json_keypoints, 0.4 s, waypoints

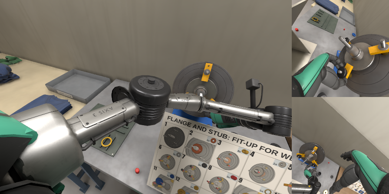R 473 -151 594, 0 0 -100, 100 0 0, 96, tips 15 -12 123, 21 106 124, 4 106 125, -13 107 122, -28 104 102. L 556 -70 180, 87 2 -50, 27 -86 44, 36, tips 16 -20 125, 24 -71 125, 5 -72 125, -10 -41 57, -22 -41 52. Base. Head 26 39. Camera 89 37 566, 68 33 -65, 43 -90 -1
{"right": {"points": [473.4, -151.2, 714.0, 415.3, -151.2, 594.0, 531.3, -151.2, 593.9], "thumb": [14.9, -12.0, 123.1], "index": [21.1, 105.6, 124.2], "middle": [3.9, 106.3, 125.3], "ring": [-12.5, 106.7, 121.6], "little": [-28.1, 104.4, 102.2]}, "left": {"points": [452.6, -72.3, 239.8, 564.1, -94.5, 192.1, 548.9, -46.4, 167.3], "thumb": [16.1, -20.3, 124.5], "index": [24.2, -70.9, 125.2], "middle": [5.4, -72.0, 125.5], "ring": [-9.6, -40.7, 56.7], "little": [-22.2, -40.7, 51.9]}, "base": [0.0, 0.0, 0.000], "head": [0.447, 0.684]}

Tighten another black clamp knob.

{"right": {"points": [473.2, -151.0, 713.6, 415.1, -151.0, 593.6, 531.1, -151.0, 593.5]}, "left": {"points": [451.8, -70.2, 237.8, 572.6, -77.3, 206.7, 538.6, -60.0, 148.6], "thumb": [15.6, -14.6, 124.5], "index": [23.1, -79.0, 125.3], "middle": [5.4, -78.3, 125.5], "ring": [-9.6, -40.1, 61.0], "little": [-21.1, -40.2, 55.1]}, "base": [-0.3, 0.0, 0.000]}
